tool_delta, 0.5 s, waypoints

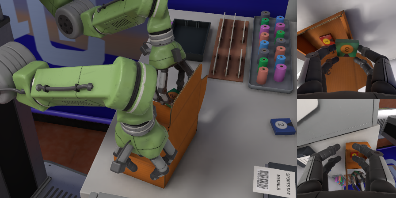R -7 632 566, 10 97 24, -89 -2 45, 29, tips 18 -23 147, 18 22 147, -18 23 147, -18 -23 147. L 66 682 844, 23 94 -24, 74 -1 68, 49, tips 18 33 146, 18 -31 146, -18 -28 146, -18 28 146. Base. Camera 805, 0 63 77, 100 1 0

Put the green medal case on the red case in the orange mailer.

R500500500500500500501t500500500i500500500m500500500r500499500 L474418538489499468485t500477493i500534487m500530488r500469488 B500500500
